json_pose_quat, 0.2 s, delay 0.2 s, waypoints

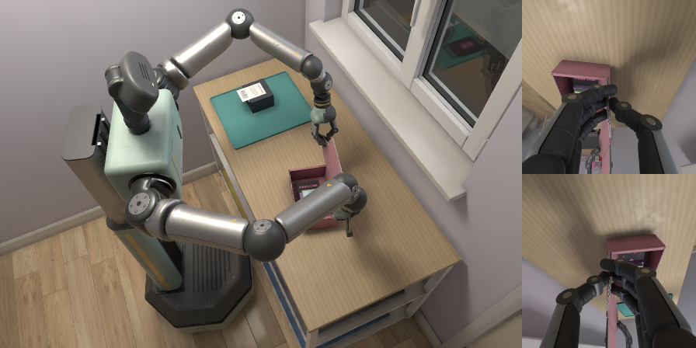R 639 -155 945, 2 33 -94, -100 2 -1, 0, tips 0 -7 143, 23 -3 141, 0 8 146, -23 5 146. L 634 154 945, 4 -35 -94, 100 6 2, 0, tips 0 7 143, 23 2 142, 0 -8 146, -23 -5 146. Base. Camera 397 -811 2202, -1 56 -83, 99 -9 -7
{"right": {"position": [0.639, -0.155, 0.945], "rotation": [0.126, -0.692, 0.702, 0.114], "gripper": 0.000, "thumb": [0.000, -0.007, 0.143], "index": [0.023, -0.003, 0.141], "middle": [0.000, 0.008, 0.146], "ring": [-0.023, 0.005, 0.146]}, "left": {"position": [0.634, 0.154, 0.945], "rotation": [0.135, 0.676, 0.715, -0.114], "gripper": 0.000, "thumb": [0.000, 0.007, 0.143], "index": [0.023, 0.002, 0.142], "middle": [0.000, -0.008, 0.146], "ring": [-0.023, -0.005, 0.146]}, "base": [0.000, 0.000, 0.000]}

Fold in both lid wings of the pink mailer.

{"right": {"position": [0.626, -0.155, 0.946], "rotation": [0.145, -0.547, 0.820, 0.089], "thumb": [0.000, 0.011, 0.133], "index": [0.023, -0.004, 0.142], "middle": [0.000, -0.005, 0.140], "ring": [-0.023, -0.007, 0.141]}, "left": {"position": [0.619, 0.151, 0.944], "rotation": [0.149, 0.542, 0.822, -0.090], "thumb": [0.000, -0.010, 0.134], "index": [0.023, 0.003, 0.142], "middle": [0.000, 0.006, 0.140], "ring": [-0.023, 0.005, 0.141]}, "base": [0.000, -0.001, 0.001]}
